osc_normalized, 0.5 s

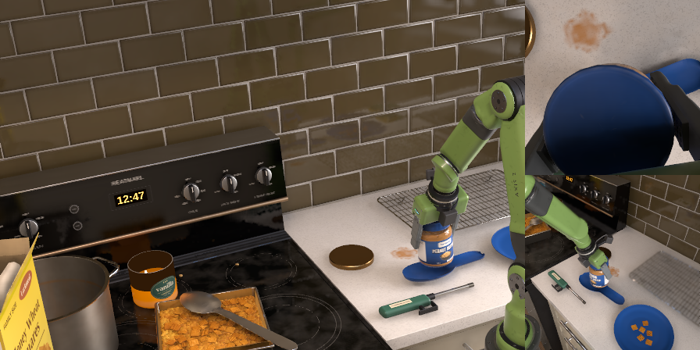R 363 -12 989, 37 -7 -93, -3 -100 7, 77. Camera -950 821 1833, 87 -29 -40, -35 -93 -8

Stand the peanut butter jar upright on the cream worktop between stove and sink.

[0.044, 0.027, 0.170, 0.087, -0.011, 0.013, -0.29]
